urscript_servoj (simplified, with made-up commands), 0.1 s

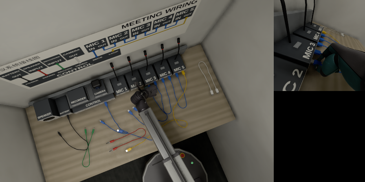R joints -2 74 268 -43 -71 122, 828 -92 32, 32 -5 -95, -18 -98 -1, 0, tips 14 36 121, 16 61 122, 6 33 77, -8 29 71, -16 29 63. Torso joints 699. Base. Camera 611 104 1404, 17 -7 -98, -42 -91 0
servoj([-0.0409, 1.2972, 0.268, -0.7427, -1.2396, 2.1331])
rq_move(255)
set_thumb([0.014, 0.036, 0.121])
set_index([0.016, 0.061, 0.122])
set_middle([0.006, 0.033, 0.077])
set_ring([-0.008, 0.029, 0.071])
set_little([-0.016, 0.029, 0.063])
set_torso([0.699])
set_base([0.000, 0.000, 0.0000])

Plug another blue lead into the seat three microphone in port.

servoj([-0.0412, 1.2981, 0.270, -0.7426, -1.2400, 2.1330])
set_thumb([0.019, 0.063, 0.107])
set_index([0.022, 0.031, 0.110])
set_ring([-0.008, 0.029, 0.069])
set_little([-0.016, 0.029, 0.064])
set_base([0.000, 0.000, 0.0001])
